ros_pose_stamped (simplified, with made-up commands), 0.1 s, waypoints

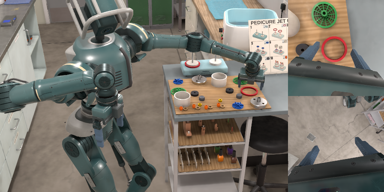R 299 -376 291, 0 0 -100, 0 100 0, 110. L 553 517 43, -8 42 -91, 99 17 0, 96. Base. Camera 873 -1181 1040, -41 74 -53, 89 46 -4
right_pose: {position: {x: 0.2994, y: -0.3759, z: 0.2914}, orientation: {x: 0.000, y: -1.000, z: 0.001, w: 0.000}}
right_gripper: {position: 0.1100}
left_pose: {position: {x: 0.5528, y: 0.5170, z: 0.0426}, orientation: {x: -0.629, y: -0.747, z: -0.138, w: 0.167}}
left_gripper: {position: 0.0956}
base: {forward: 0.0000, left: 0.0000, turn_left: 0.000}

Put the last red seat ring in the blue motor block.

left_pose: {position: {x: 0.5511, y: 0.5158, z: 0.0352}, orientation: {x: -0.629, y: -0.746, z: -0.138, w: 0.167}}
base: {forward: 0.0002, left: 0.0005, turn_left: 0.001}
